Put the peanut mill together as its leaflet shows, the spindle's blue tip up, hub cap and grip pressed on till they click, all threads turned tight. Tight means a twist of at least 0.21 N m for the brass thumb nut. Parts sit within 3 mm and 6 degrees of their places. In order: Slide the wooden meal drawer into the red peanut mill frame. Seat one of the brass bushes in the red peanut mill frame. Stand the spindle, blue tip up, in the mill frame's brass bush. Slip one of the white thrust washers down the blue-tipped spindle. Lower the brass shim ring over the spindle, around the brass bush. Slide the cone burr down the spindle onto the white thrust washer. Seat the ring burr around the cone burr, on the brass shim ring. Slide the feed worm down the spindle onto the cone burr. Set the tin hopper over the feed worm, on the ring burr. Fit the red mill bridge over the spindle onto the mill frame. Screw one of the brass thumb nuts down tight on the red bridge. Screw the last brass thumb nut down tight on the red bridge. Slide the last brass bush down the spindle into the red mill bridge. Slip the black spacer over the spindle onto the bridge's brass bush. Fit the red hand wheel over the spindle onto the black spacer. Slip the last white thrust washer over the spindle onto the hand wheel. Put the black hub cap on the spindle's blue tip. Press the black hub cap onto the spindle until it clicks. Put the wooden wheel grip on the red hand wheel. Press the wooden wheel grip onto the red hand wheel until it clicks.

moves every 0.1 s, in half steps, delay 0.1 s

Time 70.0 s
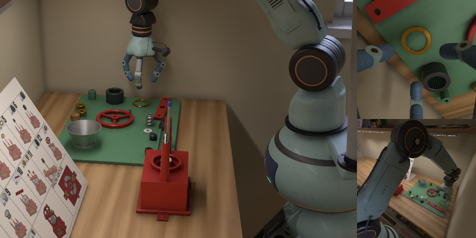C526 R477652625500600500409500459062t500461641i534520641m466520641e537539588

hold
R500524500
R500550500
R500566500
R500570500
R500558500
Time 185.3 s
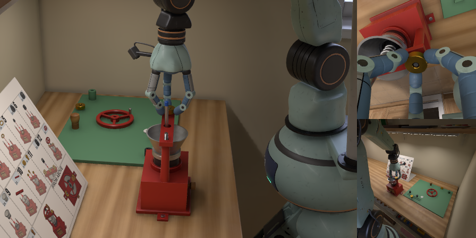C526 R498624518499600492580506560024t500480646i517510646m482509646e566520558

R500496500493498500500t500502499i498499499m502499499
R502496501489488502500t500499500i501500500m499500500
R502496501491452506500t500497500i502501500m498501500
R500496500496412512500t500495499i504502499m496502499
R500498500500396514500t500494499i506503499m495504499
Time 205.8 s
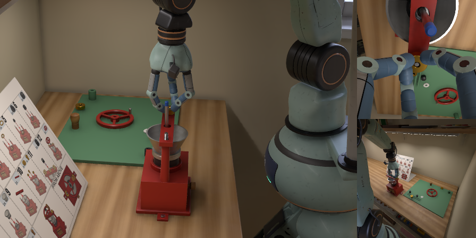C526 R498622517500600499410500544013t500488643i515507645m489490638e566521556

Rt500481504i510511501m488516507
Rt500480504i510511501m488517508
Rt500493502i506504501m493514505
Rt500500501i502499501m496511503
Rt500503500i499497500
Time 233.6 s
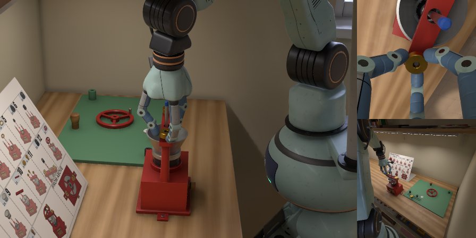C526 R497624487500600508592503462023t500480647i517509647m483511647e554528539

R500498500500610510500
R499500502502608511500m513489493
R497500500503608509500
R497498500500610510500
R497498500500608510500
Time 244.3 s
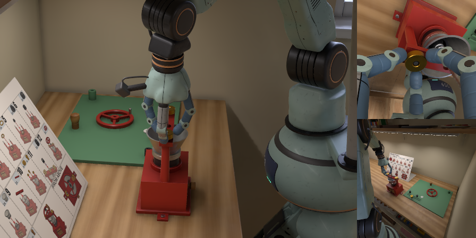C526 R497623487501599515506485599030t500476647i519512647m479512647e553530537

R500500500499392484500t500497500m498502500
R500500500499392484500
R500500500500392483500
R500500500500392483500
R500500500500392483500
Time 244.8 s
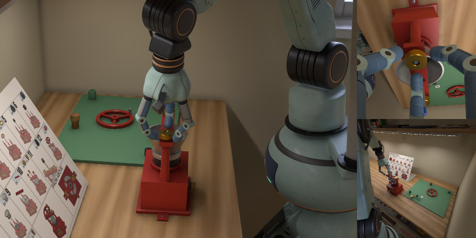C526 R497623487500599515417492555039t500472647i524514647m476514647e553530537

R500500500498392482500
R500500500498390482500
R500500500499392484500
R500500500499390484500
R500500500500390483500
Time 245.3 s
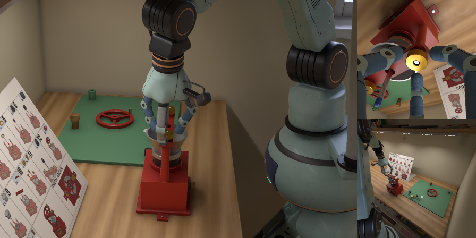C526 R497623487500599514410506457039t500472647i524514647m476514647e553529537

R500500500500392483500
R500500500500392483500
R500500500500390483500
R500500500499392484500
R500500500499392484500
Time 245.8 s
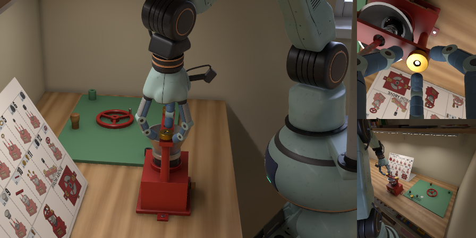C526 R497623487501599515493515401039t500472647i524514647m476514647e552530537

R500500500500392483500
R500500500500392483500
R500500500500390483500
R500500500499392484500
R500500500499392484500
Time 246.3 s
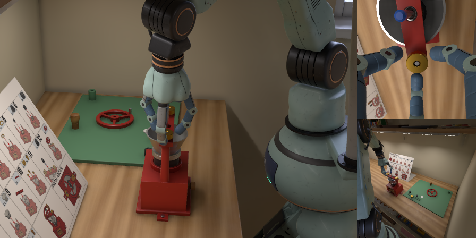C526 R497623487500599515588507452039t500472647i524514647m476514647e553529537

R500500500500392483500
R500500500500392483500
R500500500500390483500
R500500500499398484500
R500500500500438490500
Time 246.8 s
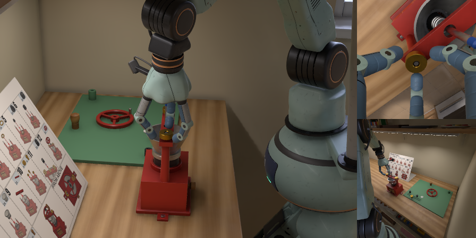C526 R497623487501599515591493541039t500472647i524514647m476514647e552530537

R500500500500478497500
hold
hold
R500502500493502500500t500505500i496497500m504497500
R499504502487504501500
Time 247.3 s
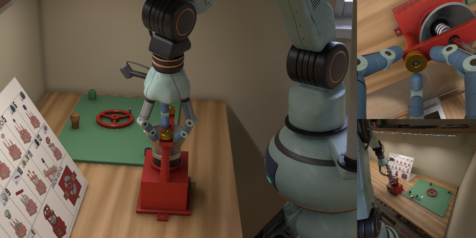C526 R497624487500599513582492556037t500473647i523514647m477514647e553529537

R500502503492504501500t500505500i496497500m504497500
R500500503497504500500t500505500i495497500m505497500
R500500500500504500500t500505500m505497500
R500500500500512500500t500501500i495498500m501500500
R500500500499546504500t500502499i498499499m503498499
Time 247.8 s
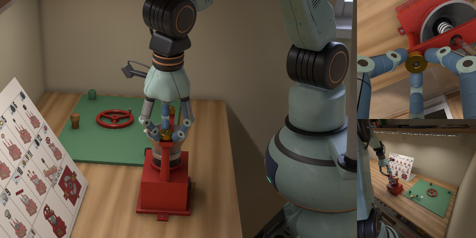C526 R497624487500600509584495553026t500479647i518510647m481511648e554528539

R500500500500582507500t500506497i493496496m508495496
R500500500500598510500t500510496i490495494m511492494
R498500499500600510500t500510496i488495495m512491494
R500500500501602508500t500511495i487494494m513490493
R500500500501602508500t500511495i485493493m513489493
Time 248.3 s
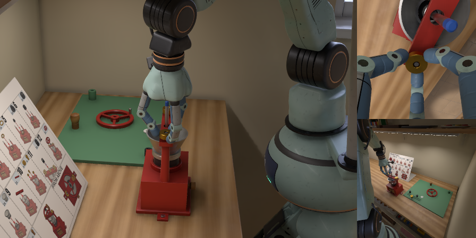C526 R497624487500600508595502468023t500480647i517509646m483511647e554528539

R498500499500604510500
R498498499500602510500
R497498500501602508500i486494493
R497500500501600508500
R499498502502602511500
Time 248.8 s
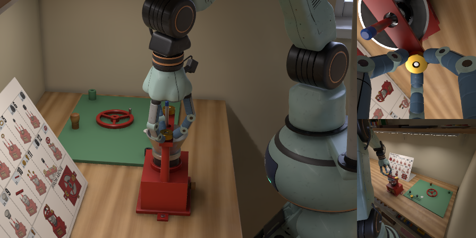C526 R497624487501600508536507407023t500480647i517509646m483511647e553528539

R499498502502602511500
R497498500500600510500
R497498500501602508500
R499498502501602508500
R499498502502602511500
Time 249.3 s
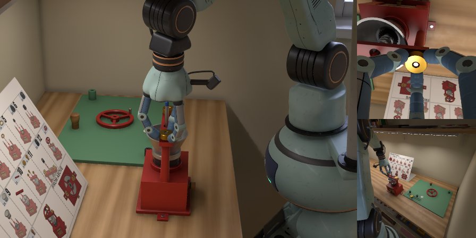C526 R497624487501600508436507424023t500480647i516509646m483510647e553528539

R499498502502600511500
R498498503501602508500
R498498503501602508500
R499498502500604510500t500512495i486496495m512488492
R500498503502602511500
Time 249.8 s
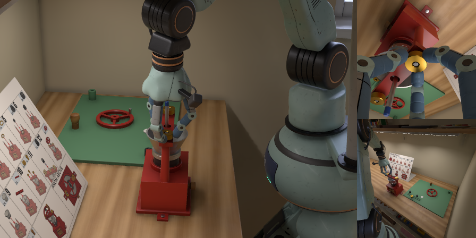C526 R497624487500600508400500508023t500480647i518506645m484512647e553528539

R500498503501596508500i484499495m510486493
R499500502501558506500i483502494m509483492
R500498503500522503500i482505495m508480492
R500498503
Ri482506495m508481492
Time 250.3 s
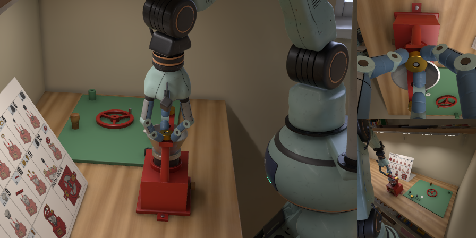C526 R497624487500600508414496552023t500480647i519504646m484512647e554528539

R499500502503500500500t500509496i487501495m510491494
R500498500508498499500t500503498i497497498m503497498
R500496500511492498500t500499500i502497500m499502500
R500496500509460494500t500497500i504498500m497502500
R500498500502426490500t500496500i505500500m496503500
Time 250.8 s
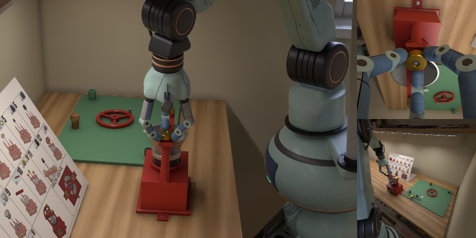C526 R497623487500599514408495539028t500477647i520507647m482512647e553529537

R502500501500412486500t500494499i506504499m494503500
R500500500500408486500t500496500i504506500
R501500498499408487500t500498500i501506500m497500500
R501500498498410486500
R500500500499410484500i499502500
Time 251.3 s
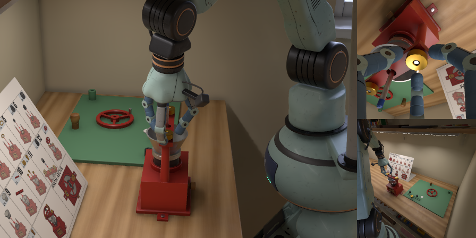C526 R497623487500599515407505464039t500472647i525512646m477514647e553529537

R499500502500408486500
R500500500500408486500
R500500500496416488500
R500502503482446495500
R499502504471482499500
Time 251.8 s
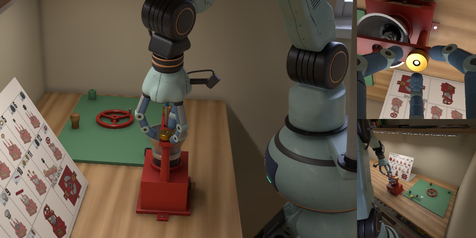C526 R497624487500600509465509407039t500472647i524513646m476514647e553528539

R499500504480498501500
hold
hold
R500500500500500500500
R502500501
